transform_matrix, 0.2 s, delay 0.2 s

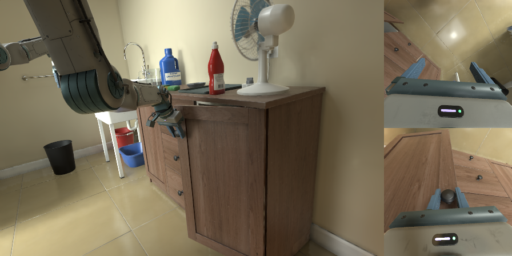R 602 -322 652, 42 -21 -88, 44 90 0, 34. L 724 240 897, 0 0 -100, 0 100 0, 110. Camera -241 -540 922, 95 17 -27, 16 -98 -9
right matrix: -0.795 0.439 0.418 0.602 0.388 0.898 -0.206 -0.322 -0.466 -0.002 -0.885 0.652; gripper: 0.034
left matrix: -1.000 0.000 -0.003 0.724 0.000 1.000 0.000 0.240 0.003 0.000 -1.000 0.897; gripper: 0.110

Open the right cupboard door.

right matrix: -0.879 0.120 0.461 0.481 0.106 0.993 -0.057 -0.295 -0.465 -0.001 -0.885 0.652; gripper: 0.012
left matrix: -1.000 0.000 -0.001 0.724 0.000 1.000 0.001 0.240 0.001 0.001 -1.000 0.897
